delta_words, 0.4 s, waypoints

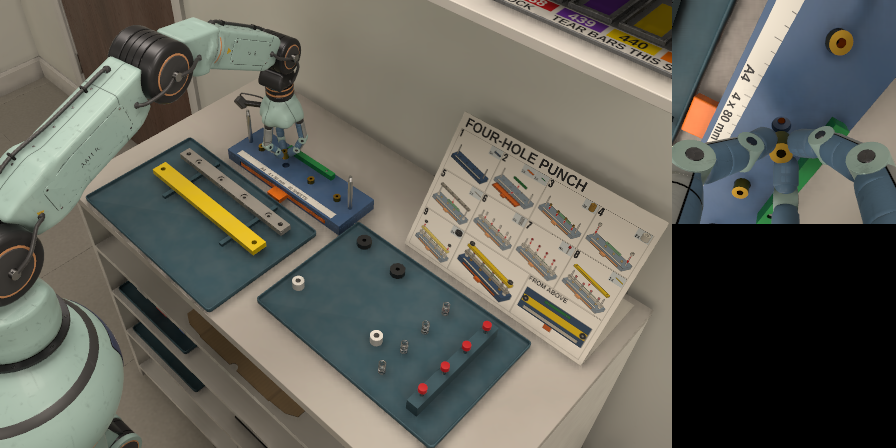R -117 1050 1222, 1 100 -1, 69 0 73, 10, tips 0 -14 147, 10 6 146, -10 8 146. Base. Camera 1125, 0 73 69, 100 0 0

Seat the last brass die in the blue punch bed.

R down 3 tipaway 0 close 10t500510495i492495496m511490493
